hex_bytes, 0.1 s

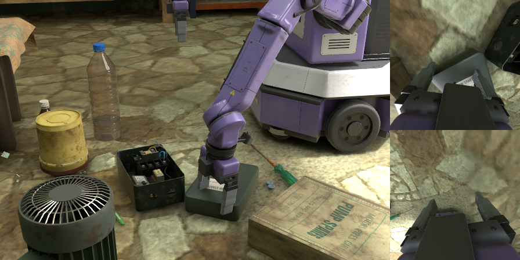R -56 377 1627, 0 100 0, -12 0 99, 94. L 40 610 951, -9 99 10, -50 -13 86, 94. Camera 661, -1 42 91, 100 1 0

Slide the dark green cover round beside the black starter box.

8008008008008008000007D381980680980A7AF00C
